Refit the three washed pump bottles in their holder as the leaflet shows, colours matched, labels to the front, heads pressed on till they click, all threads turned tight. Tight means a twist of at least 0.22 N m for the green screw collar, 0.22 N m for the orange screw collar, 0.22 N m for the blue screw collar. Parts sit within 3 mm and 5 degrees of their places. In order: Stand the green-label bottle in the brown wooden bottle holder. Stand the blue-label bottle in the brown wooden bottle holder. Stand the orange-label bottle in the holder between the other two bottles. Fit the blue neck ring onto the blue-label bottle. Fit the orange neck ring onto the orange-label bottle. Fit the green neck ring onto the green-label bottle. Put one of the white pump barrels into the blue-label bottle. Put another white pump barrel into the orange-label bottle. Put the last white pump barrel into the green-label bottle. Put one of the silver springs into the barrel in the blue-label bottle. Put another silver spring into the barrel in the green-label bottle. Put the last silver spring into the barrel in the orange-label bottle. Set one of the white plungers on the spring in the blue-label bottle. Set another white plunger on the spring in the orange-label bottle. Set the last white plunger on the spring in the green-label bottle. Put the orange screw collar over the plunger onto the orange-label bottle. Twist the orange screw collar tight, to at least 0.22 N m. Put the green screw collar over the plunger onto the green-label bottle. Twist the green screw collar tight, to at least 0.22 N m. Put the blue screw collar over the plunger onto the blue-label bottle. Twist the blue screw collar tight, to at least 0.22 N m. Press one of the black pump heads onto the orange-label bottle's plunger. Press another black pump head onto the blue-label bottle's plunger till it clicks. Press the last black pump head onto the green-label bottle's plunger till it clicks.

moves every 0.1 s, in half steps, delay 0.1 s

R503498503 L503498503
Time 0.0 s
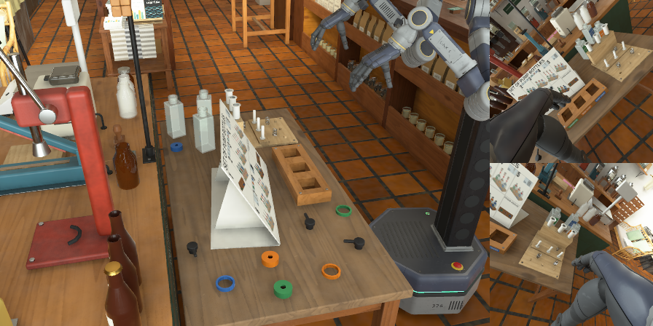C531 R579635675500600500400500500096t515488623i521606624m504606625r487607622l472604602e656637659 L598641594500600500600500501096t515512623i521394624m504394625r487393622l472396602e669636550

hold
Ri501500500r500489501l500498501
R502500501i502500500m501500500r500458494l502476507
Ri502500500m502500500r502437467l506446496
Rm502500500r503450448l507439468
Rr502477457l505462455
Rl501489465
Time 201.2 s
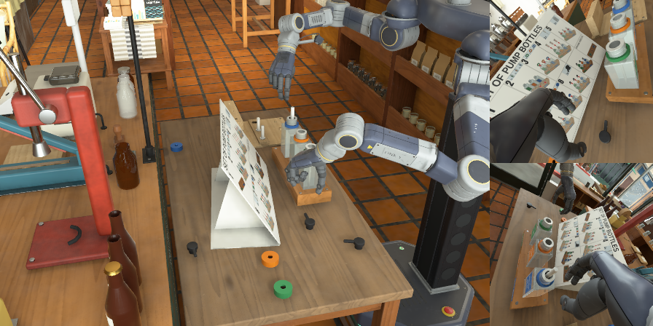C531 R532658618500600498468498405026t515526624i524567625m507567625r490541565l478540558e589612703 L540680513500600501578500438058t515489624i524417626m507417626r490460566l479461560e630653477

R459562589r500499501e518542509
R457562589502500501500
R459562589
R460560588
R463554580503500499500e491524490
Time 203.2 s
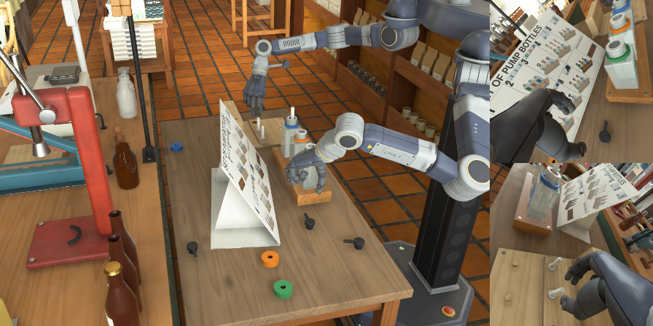C531 R512694661500600500468500405026t515526624i524567625m507567625r490540566l479540559e591634702 L540680513500600501578500438058t515489624i524417626m507417626r490460566l479461560e630653477

R503528499
R502522501
R503516499
R503506499
hold
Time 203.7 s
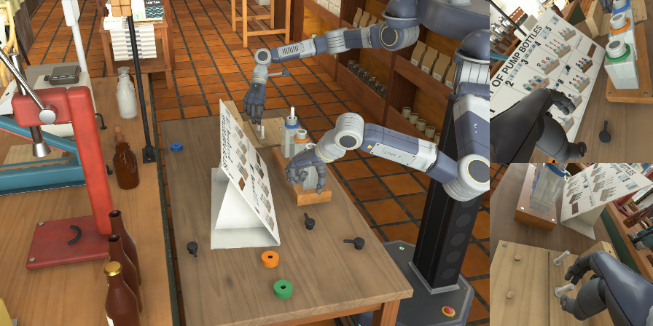C531 R512702661500600500468500405026t515526624i524567625m507567625r490540566l479540559e591637700 L540680513500600501578500438058t515489624i524417626m507417626r490460566l479461560e630653477

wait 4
R503496499
hold
hold
hold
Rt500503500i500496500m500495500
hold
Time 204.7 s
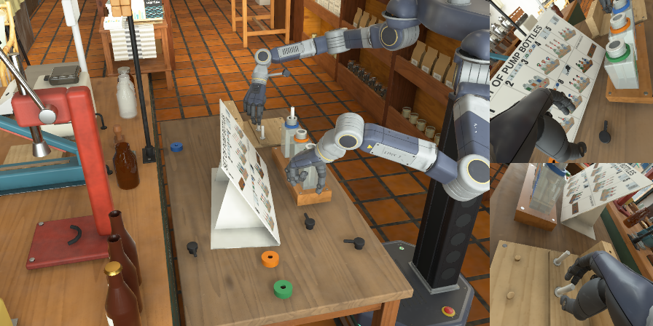C531 R512702661500600500468500405026t515526624i524567625m507567625r490540566l479540559e591637700 L540680513500600501578500438058t515489624i524417626m507417626r490460566l479461560e630653477

Ri500496500m500495500
Rt500502501i500496500m500495500
Rt500502501i500496500m500495500
Rt500503500i500496500m500495500
Rt500505500i500496500m500495500
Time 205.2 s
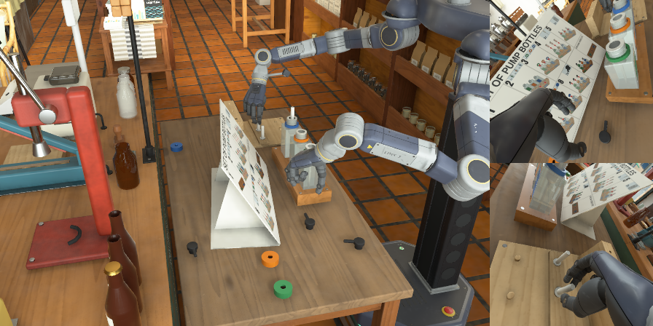C531 R512702661500600500468500405015t515530624i524561625m507559625r490540566l479540559e591637700 L540680513500600501578500438058t515489624i524417626m507417626r490460566l479461560e630653477

Rt500505500i500496500m500495500
Rt500505500i500496500m500495500
Rt499500500i500496501m500499500
Ri500495500
Rt500504499i499499500m499497499
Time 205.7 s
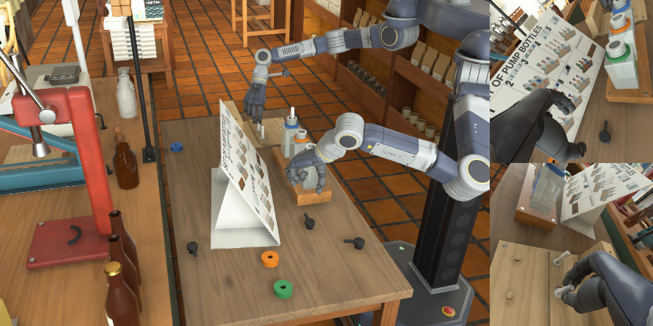C531 R512702661500600500468500405006t515534625i524555625m507554626r490540566l479540559e591637700 L540680513500600501578500438058t515489624i524417626m507417626r490460566l479461560e630653477

Rt501509498i499498499m499495498r500500499
Rt501513496i499498498m499494497r500500497l500500497
Rt501511497i499496498m500494497
Ri499495498r500500497
R503492499r500500497l501501498
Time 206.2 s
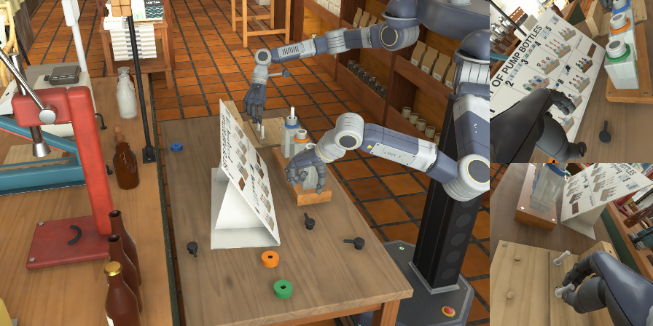C531 R512702661500600500468500405003t516536624i524554625m506553626r490540563l479540557e591637700 L540680513500600501578500438058t515489624i524417626m507417626r490460566l479461560e630653477

R503478499t500510497l501501498
R503462499r500500497l501501498
R503452499l500500498
R501438492t499510497r500501497l500500498e497464509
R502422477e495456509
